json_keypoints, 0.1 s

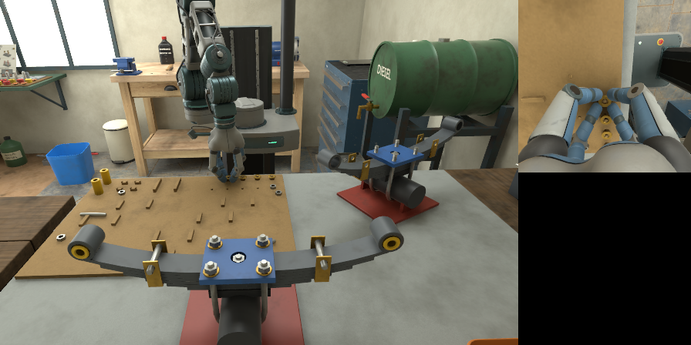R 354 -51 27, 0 0 -100, -68 74 0, 19, tips 0 -18 157, 19 0 157, 0 20 157, -20 0 157. Base. Camera 1216 36 487, -89 1 -46, 2 100 -2
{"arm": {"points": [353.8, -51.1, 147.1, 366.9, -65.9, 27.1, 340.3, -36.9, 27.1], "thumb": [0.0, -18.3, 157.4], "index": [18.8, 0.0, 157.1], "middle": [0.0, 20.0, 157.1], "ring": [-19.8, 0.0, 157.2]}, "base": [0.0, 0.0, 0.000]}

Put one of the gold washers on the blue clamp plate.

{"arm": {"points": [353.9, -51.1, 154.9, 362.0, -60.5, 34.9, 345.2, -42.2, 34.9], "thumb": [0.0, -14.7, 156.1], "index": [14.4, 0.0, 155.1], "middle": [0.0, 15.5, 155.0], "ring": [-16.1, 0.0, 155.8]}}
